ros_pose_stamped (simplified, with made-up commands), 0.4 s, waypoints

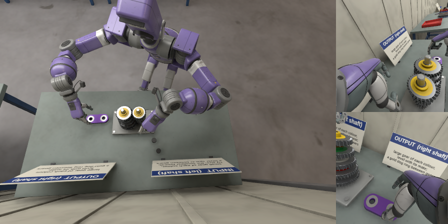R 579 -177 78, -11 24 -96, 90 43 0, 47, tips 15 4 125, 15 89 126, 6 44 75, -10 40 66. L 528 154 183, -6 -25 -97, -97 23 0, 28, tips 16 -17 107, 16 -77 108, 6 -44 74, -10 -40 66. Base. Camera 711 290 944, -35 -8 -93, -36 93 6
right_pose: {position: {x: 0.5788, y: -0.1767, z: 0.0778}, orientation: {x: -0.528, y: -0.839, z: -0.072, w: 0.113}}
right_gripper: {position: 0.0471}
right_thumb: {thumb_x: 0.0154, thumb_y: 0.0044, thumb_z: 0.1248}
right_index: {index_x: 0.0152, index_y: 0.0893, index_z: 0.1257}
right_middle: {middle_x: 0.0063, middle_y: 0.0437, middle_z: 0.0745}
right_ring: {ring_x: -0.0101, ring_y: 0.0402, ring_z: 0.0662}
left_pose: {position: {x: 0.5281, y: 0.1537, z: 0.1828}, orientation: {x: 0.616, y: -0.777, z: 0.081, w: 0.104}}
left_gripper: {position: 0.0284}
left_thumb: {thumb_x: 0.0164, thumb_y: -0.0168, thumb_z: 0.1069}
left_index: {index_x: 0.0164, index_y: -0.0770, index_z: 0.1077}
left_middle: {middle_x: 0.0064, middle_y: -0.0435, middle_z: 0.0739}
left_ring: {ring_x: -0.0098, ring_y: -0.0403, ring_z: 0.0658}
base: {forward: 0.0000, left: 0.0000, turn_left: 0.000}

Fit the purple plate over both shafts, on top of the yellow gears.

right_pose: {position: {x: 0.5844, y: -0.1947, z: 0.0644}, orientation: {x: -0.524, y: -0.842, z: -0.071, w: 0.112}}
right_gripper: {position: 0.0479}
right_thumb: {thumb_x: 0.0154, thumb_y: 0.0038, thumb_z: 0.1247}
right_index: {index_x: 0.0152, index_y: 0.0897, index_z: 0.1257}
right_middle: {middle_x: 0.0063, middle_y: 0.0437, middle_z: 0.0740}
right_ring: {ring_x: -0.0100, ring_y: 0.0402, ring_z: 0.0664}
left_pose: {position: {x: 0.5279, y: 0.1535, z: 0.1830}, orientation: {x: 0.615, y: -0.777, z: 0.081, w: 0.103}}
left_gripper: {position: 0.0288}
left_thumb: {thumb_x: 0.0164, thumb_y: -0.0172, thumb_z: 0.1069}
left_index: {index_x: 0.0167, index_y: -0.0763, index_z: 0.1080}
left_middle: {middle_x: 0.0064, middle_y: -0.0435, middle_z: 0.0736}
left_ring: {ring_x: -0.0099, ring_y: -0.0404, ring_z: 0.0655}
base: {forward: -0.0001, left: 0.0000, turn_left: 0.000}
